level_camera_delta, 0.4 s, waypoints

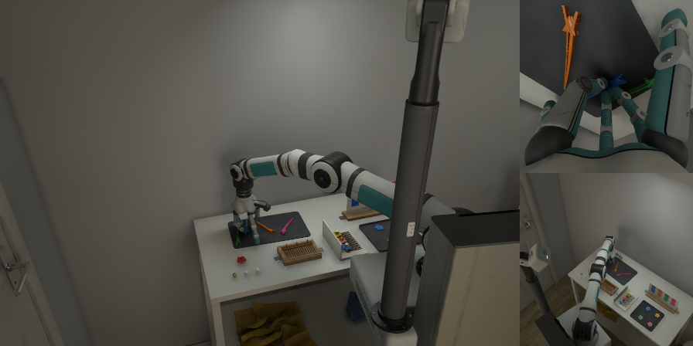R -92 908 1290, 0 100 0, -99 0 -10, 7, tips 0 -10 147, 101 -33 139, 7 11 147, -7 10 147, -98 -32 140. Base. Camera 1733, -2 46 89, 100 4 0

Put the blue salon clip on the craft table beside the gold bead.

R486468429498496498493t500506497i497501502m497495497r503495497l504502503 B500500500
